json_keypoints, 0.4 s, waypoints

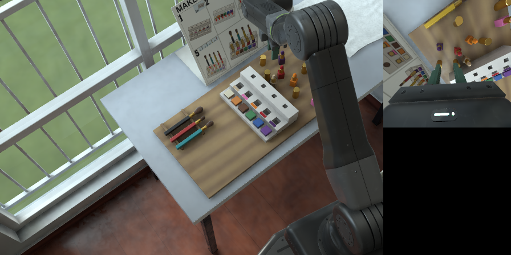R 678 -129 108, -3 0 -100, -97 23 3, 31. Base. Camera -56 379 1251, 46 -12 -88, -42 -90 -10
{"arm": {"points": [682.3, -129.2, 228.0, 703.0, -134.7, 107.2, 653.5, -123.0, 108.9]}, "base": [0.0, 0.0, 0.000]}

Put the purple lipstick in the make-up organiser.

{"arm": {"points": [685.5, -174.7, 223.4, 708.8, -183.6, 103.3, 660.9, -166.5, 103.5]}, "base": [-0.2, 0.1, 0.000]}
